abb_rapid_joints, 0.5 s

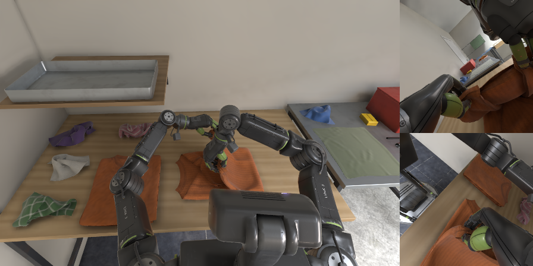R joints 102 14 -71 89 105 -101 -10, 401 -10 161, 0 -44 -90, 0 90 -44, 1, tips 15 44 122, 20 60 125, 4 60 125, -13 55 122, -28 57 109. L joints 83 23 -59 60 127 -64 -57, 591 -2 158, 6 -57 -82, -8 81 -58, 0, tips 16 -45 121, 21 -61 126, 4 -59 125, -12 -53 121, -28 -55 109. Torso joints 237. Base. Camera -118 117 777, 76 -6 -65, -7 -100 1
T_ROB_R: MoveAbsJ [102.4,14.4,-70.7,88.9,104.7,-101.2,-10.2], vmax, fine, tool0;
T_ROB_R: g_MoveTo 1.4;
T_ROB_R: Set_thumb [15.1,43.8,122.4];
T_ROB_R: Set_index [20.5,59.9,125.4];
T_ROB_R: Set_middle [4.0,60.3,124.7];
T_ROB_R: Set_ring [-12.6,55.4,122.0];
T_ROB_R: Set_little [-27.9,57.0,109.0];
T_ROB_L: MoveAbsJ [82.5,22.8,-59.4,60.1,126.6,-63.8,-56.6], vmax, fine, tool0;
T_ROB_L: g_MoveTo 0.0;
T_ROB_L: Set_thumb [16.4,-45.4,121.5];
T_ROB_L: Set_index [21.0,-60.8,126.0];
T_ROB_L: Set_middle [3.7,-58.9,125.2];
T_ROB_L: Set_ring [-12.1,-53.4,121.4];
T_ROB_L: Set_little [-27.9,-55.0,109.0];
Set_torso [237.0];
Set_base [0.0,0.0,0.0];

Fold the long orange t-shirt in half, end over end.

T_ROB_R: MoveAbsJ [104.6,4.1,-79.9,81.4,104.2,-97.8,-9.0], vmax, fine, tool0;
T_ROB_R: g_MoveTo 0.0;
T_ROB_R: Set_thumb [19.1,67.9,110.2];
T_ROB_R: Set_index [20.1,44.2,119.0];
T_ROB_R: Set_middle [4.5,53.2,121.7];
T_ROB_R: Set_ring [-12.5,55.8,121.3];
T_ROB_R: Set_little [-27.9,56.9,109.0];
T_ROB_L: MoveAbsJ [81.2,27.7,-60.6,61.0,125.5,-68.4,-58.7], vmax, fine, tool0;
T_ROB_L: Set_thumb [18.8,-66.8,110.6];
T_ROB_L: Set_index [19.9,-41.0,118.0];
T_ROB_L: Set_middle [4.3,-49.9,121.2];
T_ROB_L: Set_ring [-12.9,-54.0,121.8];
T_ROB_L: Set_little [-27.9,-54.9,109.0];
Set_base [0.0,-0.2,0.0];
